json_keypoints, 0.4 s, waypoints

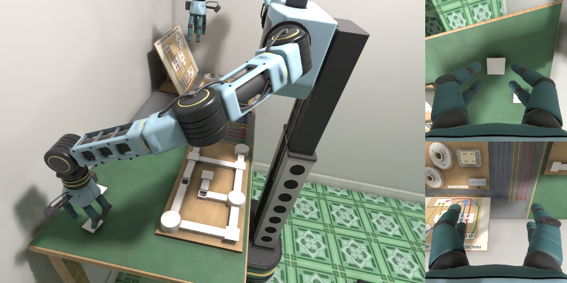R 390 -264 361, 0 0 -100, 0 100 0, 112, tips 19 -66 131, 19 66 131, -19 66 131, -19 -66 131. L 514 486 59, 0 0 -100, 97 -24 0, 48, tips 19 32 131, 19 -32 131, -19 -32 131, -19 32 130. Base. Camera 183 839 658, 6 -79 -62, -98 -15 10
{"right": {"points": [390.4, -263.9, 480.9, 390.2, -329.7, 360.9, 390.3, -198.0, 361.0], "thumb": [18.6, -65.9, 131.2], "index": [18.6, 65.7, 131.2], "middle": [-18.6, 65.7, 131.2], "ring": [-18.6, -65.7, 131.2]}, "left": {"points": [514.5, 486.3, 178.5, 547.1, 478.1, 58.4, 481.0, 494.6, 58.7], "thumb": [19.0, 32.1, 130.6], "index": [18.6, -32.2, 130.8], "middle": [-18.6, -32.1, 130.8], "ring": [-18.6, 31.6, 130.4]}, "base": [0.0, 0.0, 0.000]}

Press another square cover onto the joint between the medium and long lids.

{"right": {"points": [390.6, -263.8, 480.8, 390.5, -329.5, 360.7, 390.6, -197.8, 360.9]}, "left": {"points": [513.7, 486.3, 139.2, 547.2, 477.8, 19.4, 481.2, 494.4, 19.1], "thumb": [19.0, 31.8, 130.6], "index": [18.6, -32.5, 130.8], "middle": [-18.6, -32.3, 130.8], "ring": [-18.6, 31.8, 130.3]}, "base": [-0.1, 0.1, 0.000]}
